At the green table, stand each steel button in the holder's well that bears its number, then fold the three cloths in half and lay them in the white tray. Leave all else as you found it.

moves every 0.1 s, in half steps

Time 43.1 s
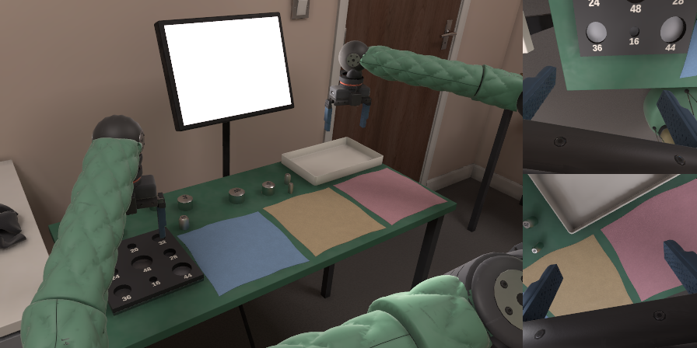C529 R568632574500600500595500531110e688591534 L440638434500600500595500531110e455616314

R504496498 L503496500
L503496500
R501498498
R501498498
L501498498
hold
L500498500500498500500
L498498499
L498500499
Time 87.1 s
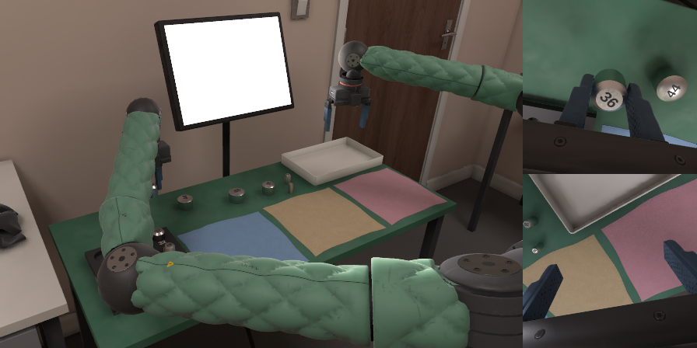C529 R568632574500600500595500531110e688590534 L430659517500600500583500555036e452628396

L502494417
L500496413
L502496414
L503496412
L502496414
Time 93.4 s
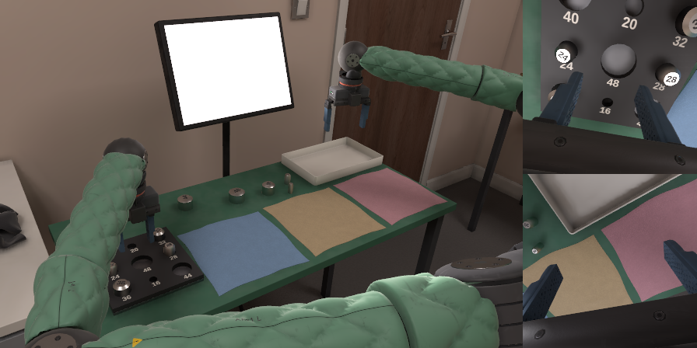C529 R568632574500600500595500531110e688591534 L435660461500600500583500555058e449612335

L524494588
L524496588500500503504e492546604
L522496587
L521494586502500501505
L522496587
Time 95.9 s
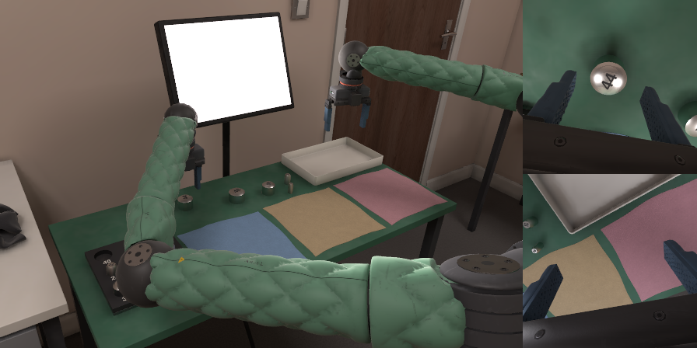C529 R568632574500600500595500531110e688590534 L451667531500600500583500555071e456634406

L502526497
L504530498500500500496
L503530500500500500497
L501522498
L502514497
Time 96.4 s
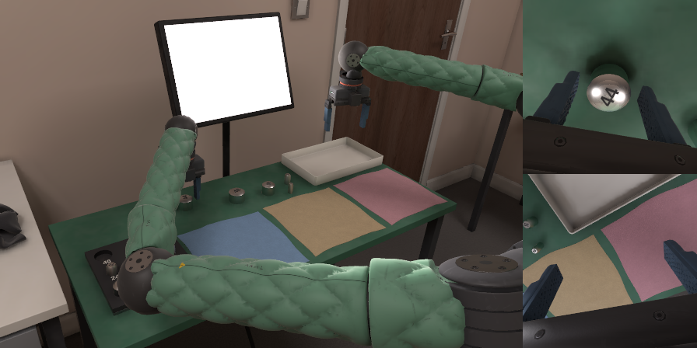C529 R568632574500600500595500531110e688590534 L451675531500600500583500555065e457637405

hold
L503498500
hold
hold
L501494498502500501460
L501494498502500501460
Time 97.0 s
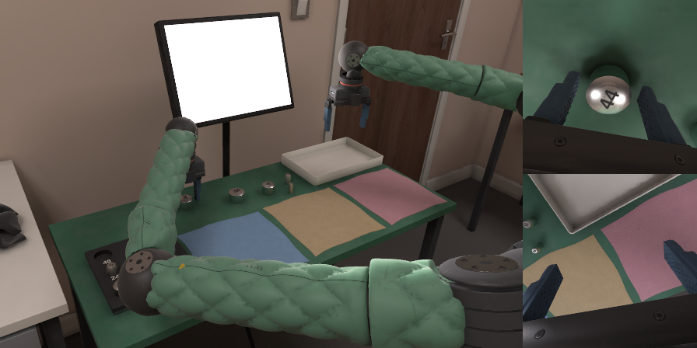C529 R568632574500600500595500531110e688590534 L451676531500600500583500555065e457638404

L503496500500500500460
L503496500500500500460
L503496500500500500490
L504496498500500500490
L504496498500500500490
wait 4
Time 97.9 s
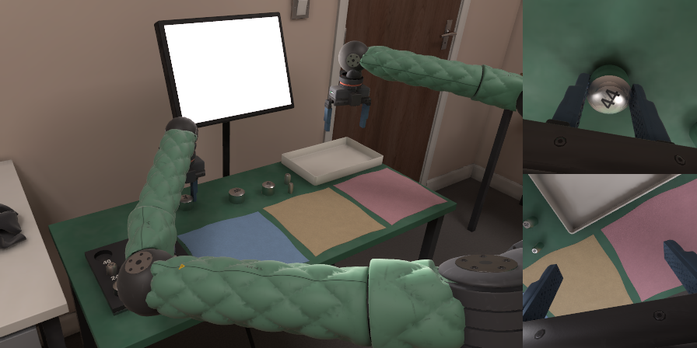C529 R568632574500600500595500531110e688590534 L451676530500600500583500555044e457638404

L503484500
L503472500
L501456498
L502446497
L502436494e502480517
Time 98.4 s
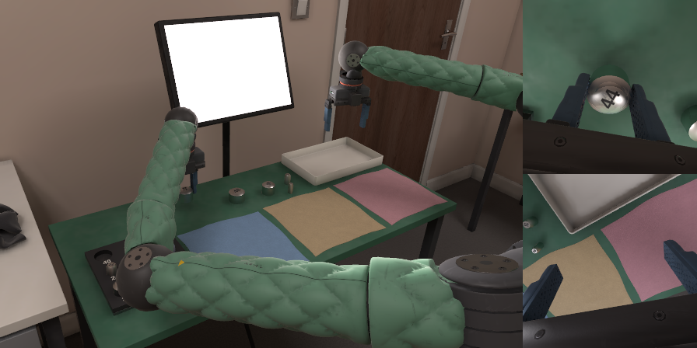C529 R568632574500600500595500531110e689590534 L451667530500600500583500555044e456635405

L504434485e498476509
L506450459
L510472433
L511486416
L510492410
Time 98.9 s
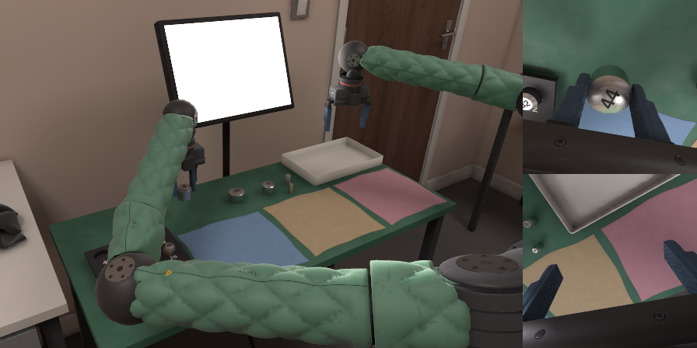C529 R568632574500600500595500531110e688590534 L453659515500600501583500555044e452631393

L511496408
L512494407
L513494410
L511496408
L511496408e492472421
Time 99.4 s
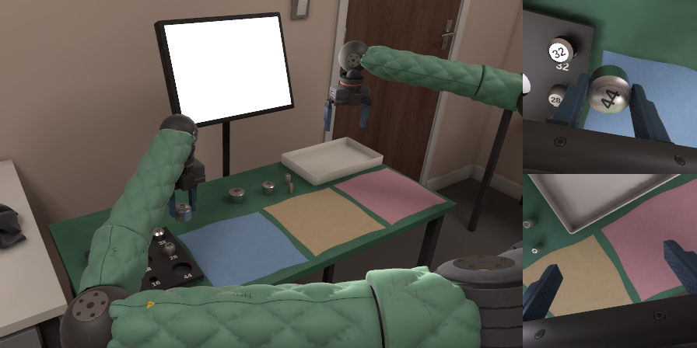C529 R568632574500600500595500531110e689590534 L456659490500600500583500555044e448627368

L511494406
L511494408
L511494408
L512496414
L511496426
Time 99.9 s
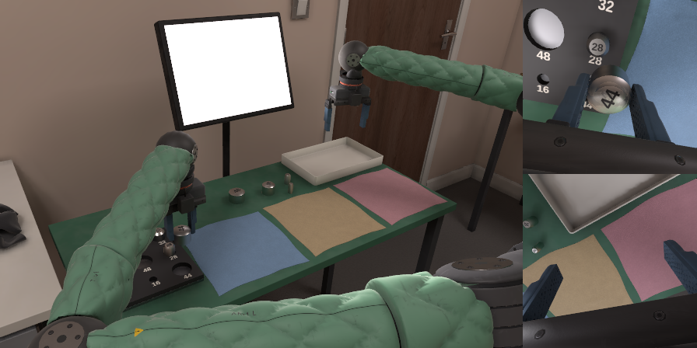C529 R568632574500600500595500531110e688591534 L458659467500600500583500555044e448616343

L508504436
L506512449
L504524468
L504528485
L504526495
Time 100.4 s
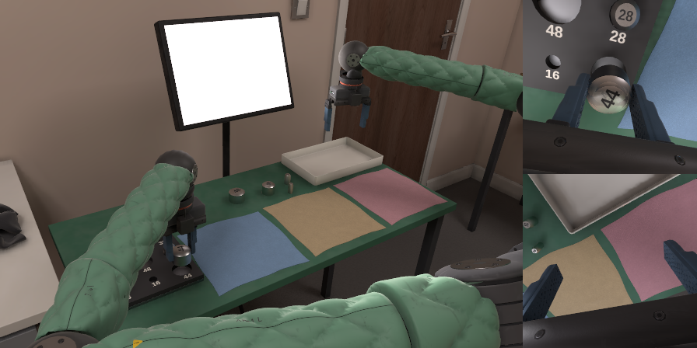C529 R568632574500600500595500531110e688591534 L459666457500600500584500555044e450610331

L502518497
L501506498
hold
hold
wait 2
L503498500
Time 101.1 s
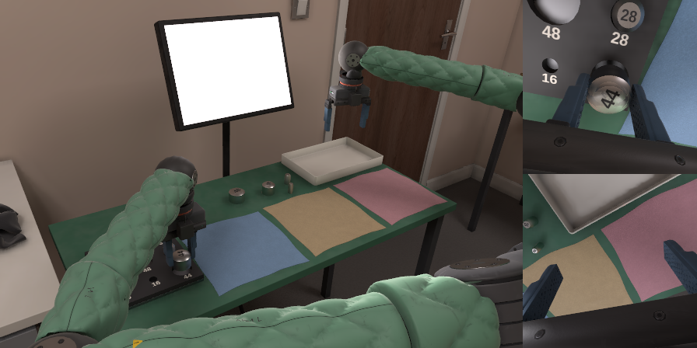C529 R568632574500600500595500531110e688591534 L459669457500600500583500555044e450611331

L503504500
L501506498
L501504498
L503502500
L503502500
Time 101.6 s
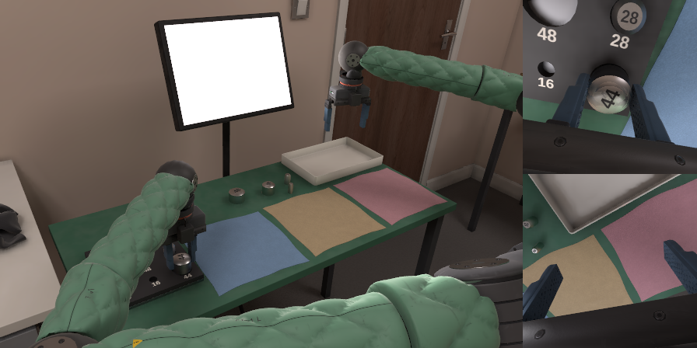C529 R568632574500600500595500531110e688591534 L459671458500600500583500555044e450611331

L501502498
L501502498
L503502500
L503502500
L501500498
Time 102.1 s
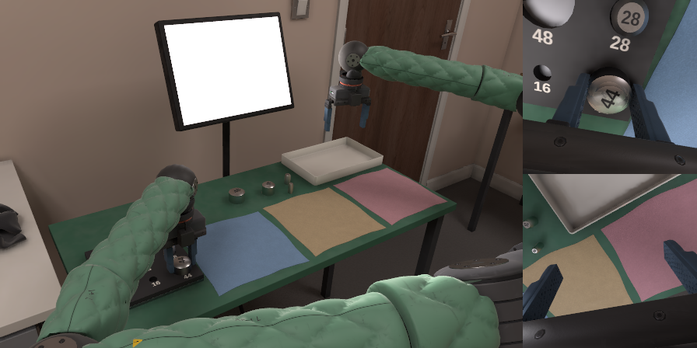C529 R568632574500600500595500531110e688591534 L459674458500600500583500555044e450611331

L501498498
L501498498
L503498500
L503500500
L501494498
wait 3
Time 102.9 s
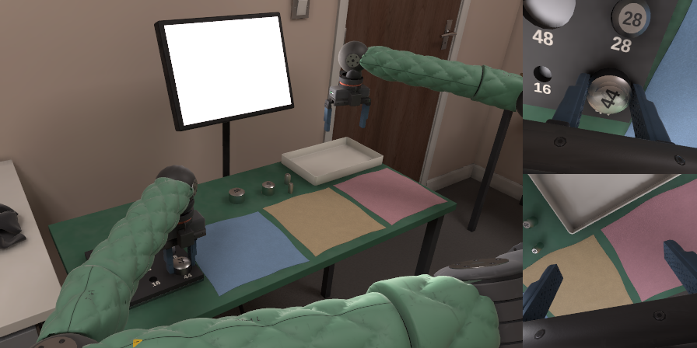C529 R568632574500600500595500531110e688591534 L459674457500600500583500555044e450611331

hold
hold
L503496500500500500513
hold
hold
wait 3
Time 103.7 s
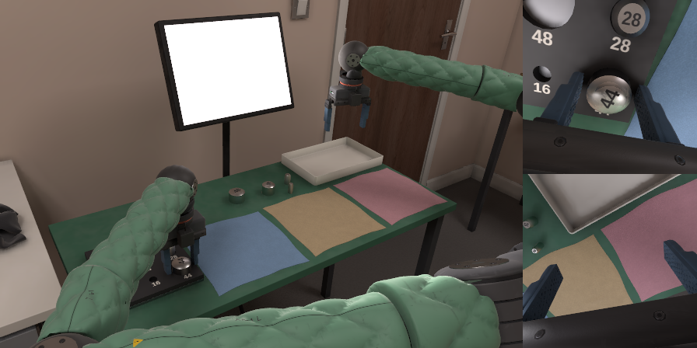C529 R568632574500600500595500531110e688591534 L459674458500600500583500555057e450611331

L502486497
L504472498
L503460500
L502454501
L506450509
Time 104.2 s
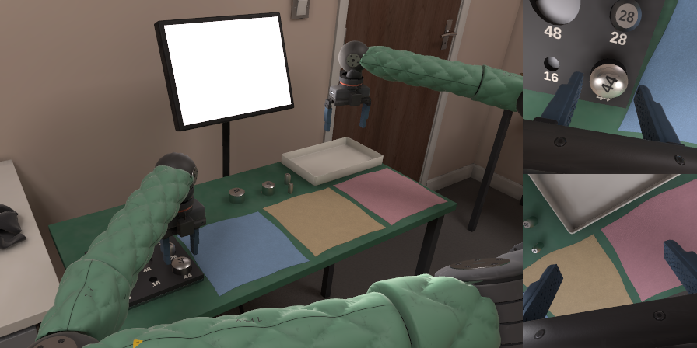C529 R568632574500600500595500531110e688591534 L459667458500600500583500555057e450611331

L512450524
L518464546
L524482565500500500505
L530494580
L531496586499500502509
